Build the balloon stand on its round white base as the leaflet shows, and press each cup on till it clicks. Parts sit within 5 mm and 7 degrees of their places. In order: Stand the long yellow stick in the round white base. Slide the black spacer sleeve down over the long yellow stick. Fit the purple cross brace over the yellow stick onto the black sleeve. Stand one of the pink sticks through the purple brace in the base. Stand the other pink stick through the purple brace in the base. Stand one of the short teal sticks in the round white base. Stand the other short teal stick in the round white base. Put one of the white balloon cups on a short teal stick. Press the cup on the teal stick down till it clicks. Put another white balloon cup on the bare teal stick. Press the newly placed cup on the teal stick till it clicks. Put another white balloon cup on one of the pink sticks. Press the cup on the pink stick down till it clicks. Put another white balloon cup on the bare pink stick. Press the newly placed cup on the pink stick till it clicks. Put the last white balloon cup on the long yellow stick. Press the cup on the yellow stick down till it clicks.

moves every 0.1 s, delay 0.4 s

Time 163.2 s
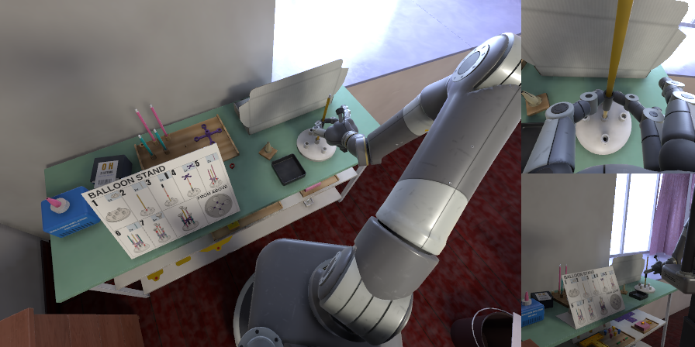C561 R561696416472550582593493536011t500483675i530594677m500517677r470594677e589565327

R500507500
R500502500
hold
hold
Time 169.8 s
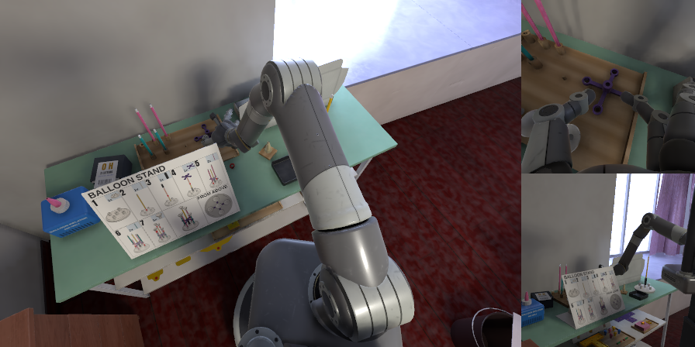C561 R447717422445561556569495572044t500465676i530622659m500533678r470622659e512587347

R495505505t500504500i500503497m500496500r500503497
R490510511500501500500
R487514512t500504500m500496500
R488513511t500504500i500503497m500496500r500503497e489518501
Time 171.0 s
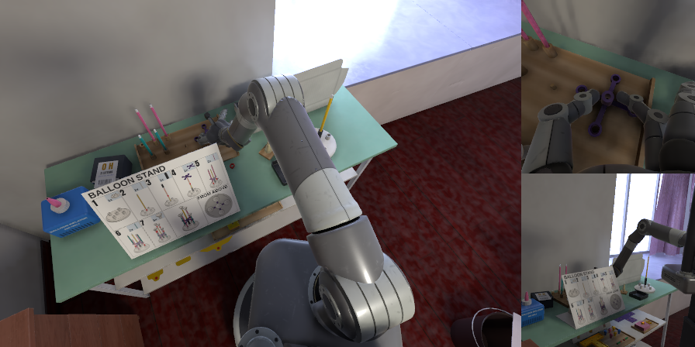C561 R440724429445562557570495572028t500473675i530621661m500524678r470621661e507597347

R500487501t500499500m500501500
R500475502t500509497i500502498m500485494r500502498
R501463505501500500500t500519492i500499501m500470486r500499501
R502455508t500527487i500495504m500461478r500495504
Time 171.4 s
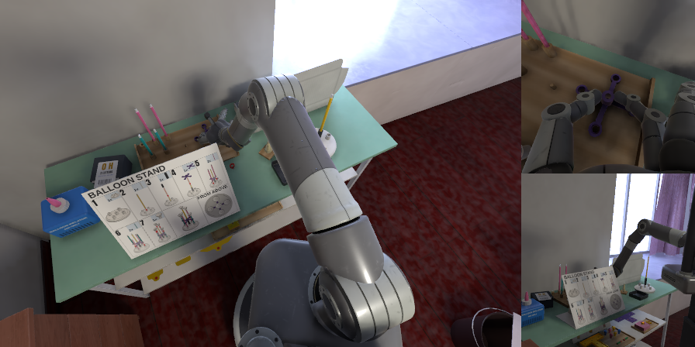C561 R440724429446562557570495572019t500478675i530621661m500520678r470621661e507597347

R504451509501500501500i500493505m500463479r500493505e514466493
R507449510i500492506m500462479r500493506e517466492
R509450510501499502500t500526488i500492505r500492505e521468492
R511450508501499502500i500492505r500493504
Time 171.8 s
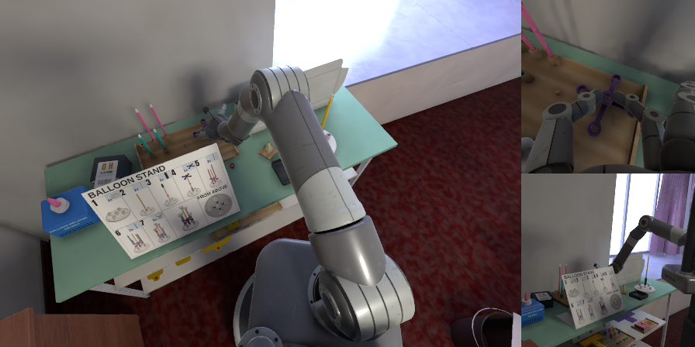C561 R441714430446561558570495571015t500479675i530619662m500517677r470619662e509589346

R516452507502500502500i500494504r500497502
R520453506502500502500i500493504
R525456504502499502500
R530458503502499502500i500497501e536475489
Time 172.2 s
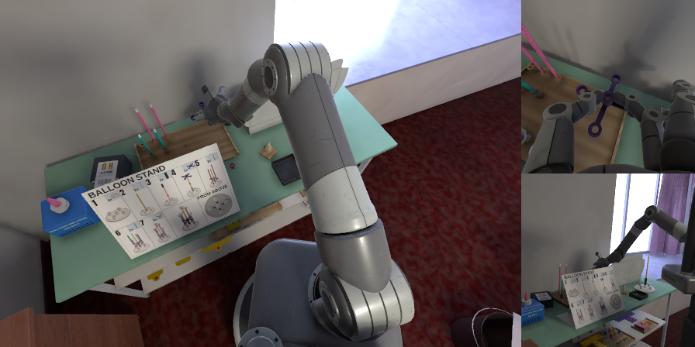C561 R443692434444559559570495571013t500480675i530610668m500517677r470611668e516574342

R536463500501500502500i500497501r500503498e537476487
R540467497501500502500e539479486
R544473495i500496502e539482485
R546477493i500496502e538484484
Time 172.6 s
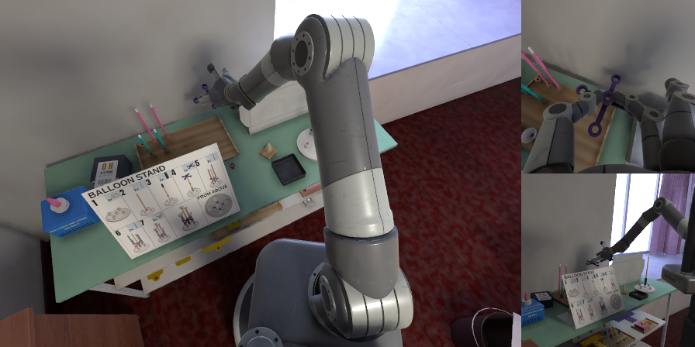C561 R452672437443556560570494571013t500480675i530602674m500517677r470605672e528561338

R547481492e537485483
R548484491
R549486490499500500500
R549488489
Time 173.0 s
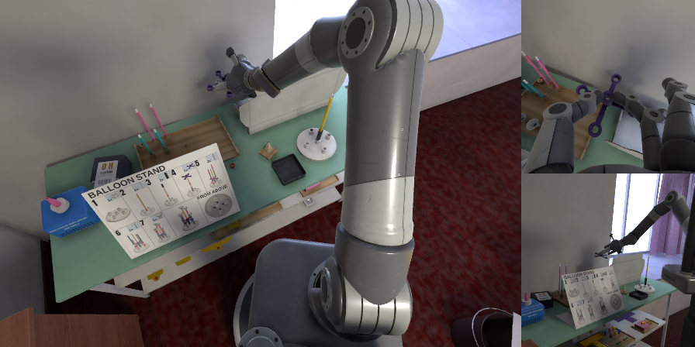C561 R469657436442553562570494571013t500480675i530598675m500517677r470605672e544551331

R549489489499500500500e520488479
R550491489498500499500
R550491488497500498500
R550491488
